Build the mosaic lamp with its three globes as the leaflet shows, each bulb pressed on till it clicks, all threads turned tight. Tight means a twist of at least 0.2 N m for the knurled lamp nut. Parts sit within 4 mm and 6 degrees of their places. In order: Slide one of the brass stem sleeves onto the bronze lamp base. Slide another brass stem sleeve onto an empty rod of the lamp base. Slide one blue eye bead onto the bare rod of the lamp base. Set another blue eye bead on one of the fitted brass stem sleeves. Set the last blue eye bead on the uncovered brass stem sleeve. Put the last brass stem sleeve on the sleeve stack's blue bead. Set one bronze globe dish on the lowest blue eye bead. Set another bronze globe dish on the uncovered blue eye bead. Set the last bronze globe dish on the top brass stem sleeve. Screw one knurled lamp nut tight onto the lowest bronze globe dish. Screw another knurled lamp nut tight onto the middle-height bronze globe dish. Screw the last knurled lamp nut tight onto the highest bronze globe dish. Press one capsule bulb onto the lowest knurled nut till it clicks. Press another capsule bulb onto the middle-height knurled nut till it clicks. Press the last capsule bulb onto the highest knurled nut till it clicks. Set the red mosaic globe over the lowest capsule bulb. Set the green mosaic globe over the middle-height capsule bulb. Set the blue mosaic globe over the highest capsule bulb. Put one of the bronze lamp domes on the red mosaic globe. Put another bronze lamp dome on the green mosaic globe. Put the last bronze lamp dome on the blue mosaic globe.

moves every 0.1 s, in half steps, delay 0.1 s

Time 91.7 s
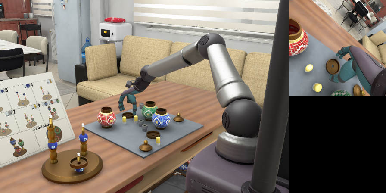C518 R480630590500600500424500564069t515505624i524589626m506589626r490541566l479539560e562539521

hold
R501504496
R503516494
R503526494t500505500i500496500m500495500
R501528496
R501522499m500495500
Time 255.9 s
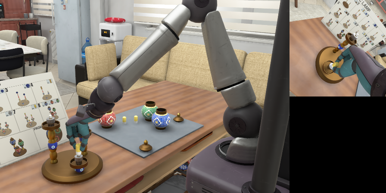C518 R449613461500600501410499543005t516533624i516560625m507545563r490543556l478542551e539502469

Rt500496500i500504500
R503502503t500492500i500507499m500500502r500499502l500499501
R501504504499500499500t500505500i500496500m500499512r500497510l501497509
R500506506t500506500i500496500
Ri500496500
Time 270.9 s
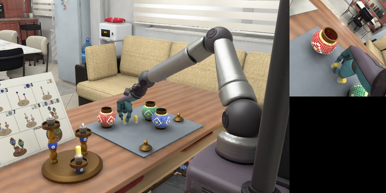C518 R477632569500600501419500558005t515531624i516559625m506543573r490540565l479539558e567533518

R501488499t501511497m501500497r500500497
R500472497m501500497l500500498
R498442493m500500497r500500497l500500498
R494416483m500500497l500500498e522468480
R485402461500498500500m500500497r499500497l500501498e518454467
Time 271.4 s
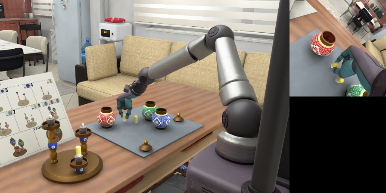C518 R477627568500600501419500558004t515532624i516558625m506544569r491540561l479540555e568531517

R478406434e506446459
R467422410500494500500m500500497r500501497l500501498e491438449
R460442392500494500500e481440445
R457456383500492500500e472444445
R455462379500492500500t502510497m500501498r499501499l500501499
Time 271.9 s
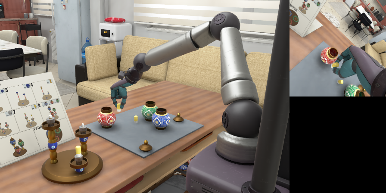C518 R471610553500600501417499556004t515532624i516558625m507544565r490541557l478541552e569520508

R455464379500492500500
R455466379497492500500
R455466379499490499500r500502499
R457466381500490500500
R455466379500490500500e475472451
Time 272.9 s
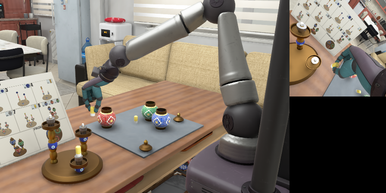C518 R452596503500600501411500545005t516532624i516558625m507545563r490543556l478542551e557503486

R472494417
R482506447
R492510473
hold
hold
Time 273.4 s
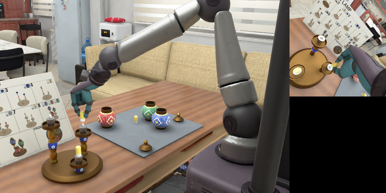C518 R447596489500600501410500543005t516532624i516558625m507545563r490543556l478542551e551502480

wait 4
R504498501
hold
hold
hold
R501502501501500499500
R501506501
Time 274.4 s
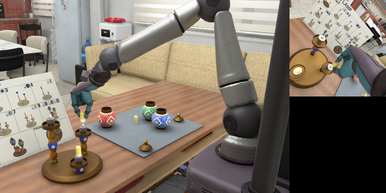C518 R447596489500600500410500543005t516532624i516558625m507545563r490543556l478542551e551502480

R503512500501500499500
R503516500
R503516500
R503516500
hold
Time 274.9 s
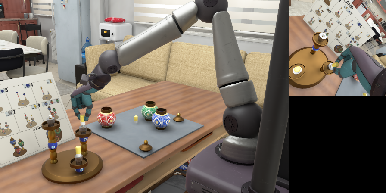C518 R447599489501600501410500543005t516532624i516558625m507545563r490543556l478542551e550503480

hold
hold
hold
R503502500t502514496i502488496r500500501
R503506500t503524491i504478491m500500501l501499501
R503508500t504531486i506471485l501499500
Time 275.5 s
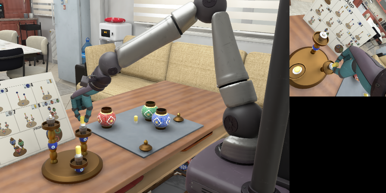C518 R447600490501600501410500543004t516532624i516559625m507545563r490543556l478542551e549503480

R503510500i506470485
R503514500t503530486i506469484m500500499r500500499l500500499
R501520499
R501524499i506469484
R503526500
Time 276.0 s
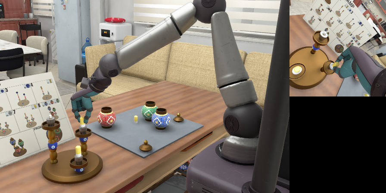C518 R447602490500600501410500543003t515534623i516558625m507545563r490543556l478541551e548503480

hold
hold
R504512499
R504500499
R504492499
R504486499
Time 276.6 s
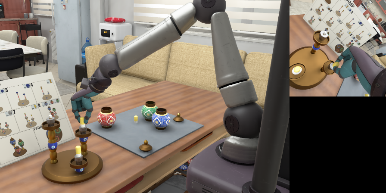C518 R447602490500600501410500543003t515534623i516558625m507545563r490543556l478541551e548503480

hold
hold
R503488497
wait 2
Rt502516495i503483494
R501488499500498500500t500499500i500499500
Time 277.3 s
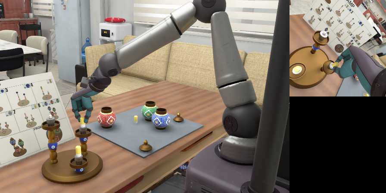C518 R447601490501600501410500543003t515534623i516559625m507545563r490543556l478541551e549503479

Rt500498500i500502500
Rt500496499i499503499
R503488500500500500500t500493500i499507499m500500502r500499502l500499501
R504480504500502500500t500493501i499508500m500497504r500497503l501497503
R513470524t500496501i500505500m500499507r500498506l501498505e524498509
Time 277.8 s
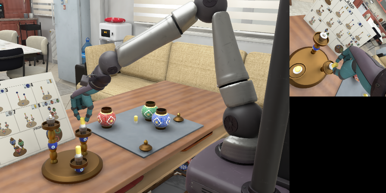C518 R447599489501600501410501543012t515528623i515565625m507544564r490542557l478541551e549502480

R526468548500500500500m500500506r500499504e539498521
R542484577500496500500m499500506e547504534
R554508597500494500500m500500502r500501504l500501503e550512546
R561526609499492501500m500500502l500500504e552524561
R564536615499490501500m500501503r500499504e555532570
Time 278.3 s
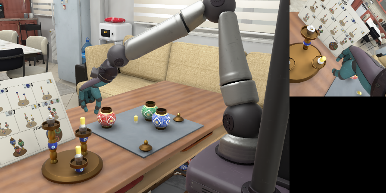C518 R454597502501600502409501541015t515525624i515569625m506543571r490541563l479540557e556503484

R564538618499490501500t500505499i500495499m500501502r500499501l500500501e559542577
R563538616500488500500t500502500i500499500m500500502r500499501e562552582
R564538615500488500500t501506499i501494499m500500499r500500499l500500499e568562585
R564538615500488500500t500497501i499503501m500500501r500500501l501500500e571572585
R564538615499488501500t500496501i499503501
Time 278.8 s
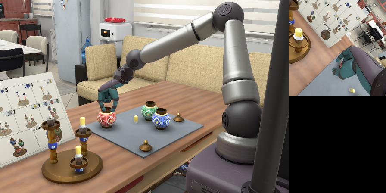C518 R465604524501600501406501535011t515529624i516566625m507543574r490540566l478539559e568512500

R563538616500488503500
R564538615500488503500
R564538615500488500500
R564540615500490500500e556598557
R563540613500490500500
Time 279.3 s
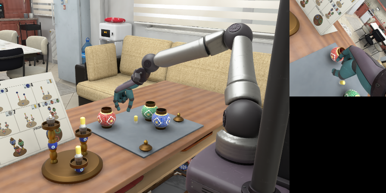C518 R478612548500600500404500526016t515525624i515569626m507543574r490540566l479539559e583529515

R560544608500492500500
R554544599500492500500
R541542573
R528538546
R513524521
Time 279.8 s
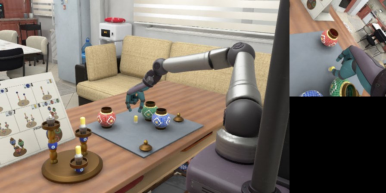C518 R490622571500600500402500520016t515525624i515569626m507543574r490540566l479539559e590547524

R504512507
hold
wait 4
R500498497
R500498494
hold
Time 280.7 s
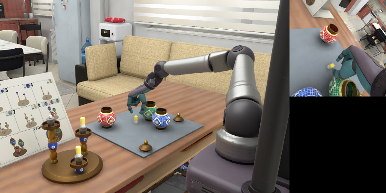C518 R491624573500600500402500520016t515525624i515569626m507543574r490540566l479539559e591550525

hold
hold
R499514499
R499532499t500506500i500494500
R500542497
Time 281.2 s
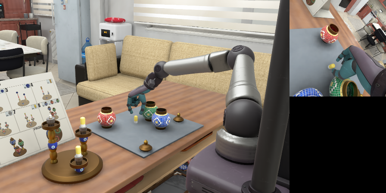C518 R490625573500600500402500520016t515525624i515569626m507543574r490540566l479539559e591550525

R501540499t500506500i500493500
R501526499t500505500i501493500e503524506
Rt500504500i501494500e504518504
Rt500502500i500497500
Rt501504499i501495498m500500499r500500499
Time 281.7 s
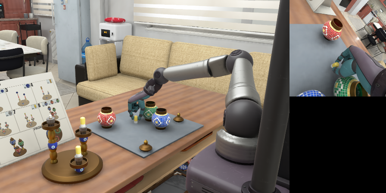C518 R490632573500600500402500520005t515532625i516561626m507543574r490540566l479539559e590554526

Rt501509497i502490496m500500497r500500497l500500498
Rt501512496i502487495
Ri502488496m500500497r500500497l500500497
Rm500500497r500500497
R500486497m500500497r500500497l501500498
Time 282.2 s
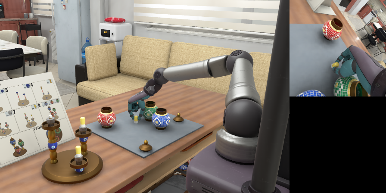C518 R491632573500600500402500520004t515533624i516559625m507544571r490540563l479540557e591555526

R497472492m500500497r500500497l501501498
R481450471
R465436444m500500497r500500497l500500498
R446434418
R436438402m500500497r500501497l500500498
